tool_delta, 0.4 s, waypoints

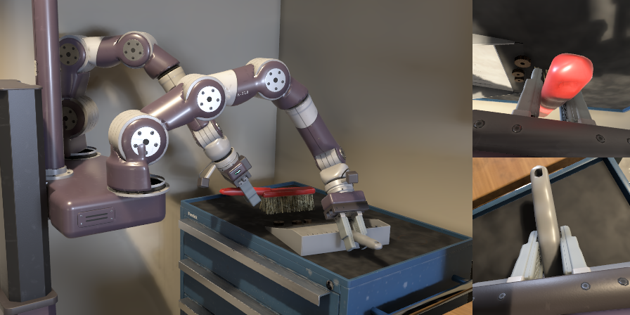R 287 445 1177, 22 78 -59, -93 -1 -36, 26. L 51 408 1411, 54 82 21, -36 0 93, 26. Camera 1435, 0 21 98, 100 -2 0

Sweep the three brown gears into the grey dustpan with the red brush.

R501500499499500500474 L513451512499499500474
